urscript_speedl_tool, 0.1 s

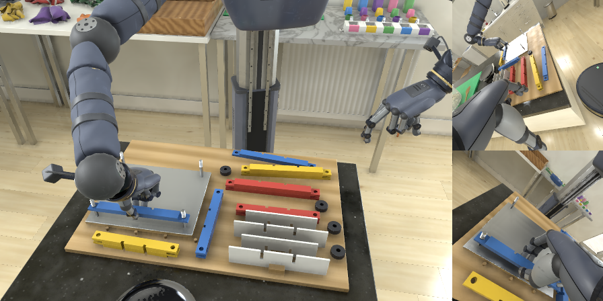R -196 572 527, 0 100 2, 18 -2 98, 14, tips 15 32 124, 24 61 125, 6 61 125, -10 42 57, -20 38 54. L 365 489 670, 0 100 0, 99 0 12, 96, tips 15 12 123, 24 -105 124, 6 -106 125, -10 -40 67, -21 -39 60. Base. Camera 635, -1 62 78, 100 2 0

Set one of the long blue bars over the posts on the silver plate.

speedl(in_tool([-0.001, -0.008, 0.053, 0.00, 0.00, 0.00]), a=5) # right
rq_move(254) # right
set_thumb([0.000, 0.000, 0.000]) # right
set_index([0.000, 0.000, 0.000]) # right
set_middle([0.000, 0.000, 0.000]) # right
set_ring([0.000, 0.000, 0.000]) # right
set_little([0.000, 0.000, 0.000]) # right
speedl(in_tool([0.000, 0.000, 0.000, 0.00, 0.00, 0.00]), a=5) # left
rq_move(0) # left
set_thumb([0.000, 0.000, 0.000]) # left
set_index([0.000, 0.000, 0.000]) # left
set_middle([0.000, 0.000, 0.000]) # left
set_ring([0.000, 0.000, 0.000]) # left
set_little([0.000, 0.000, 0.000]) # left
set_base([0.000, 0.000, 0.00])
